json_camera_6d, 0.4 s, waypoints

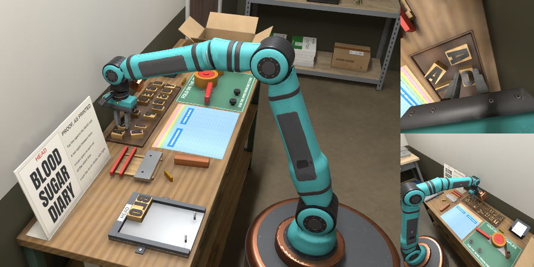R -293 -36 1640, -2 82 57, -93 -23 30, 29. Camera 942, 2 -82 -57
{"arm": {"position": [-0.293, -0.036, 1.640], "rotation": [-0.378, 0.521, -0.765, -0.926, -0.228, 0.303], "gripper": 0.029}}

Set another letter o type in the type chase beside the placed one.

{"arm": {"position": [-0.292, -0.063, 1.609], "rotation": [-0.376, 0.523, -0.765, -0.927, -0.230, 0.298], "gripper": 0.018}}
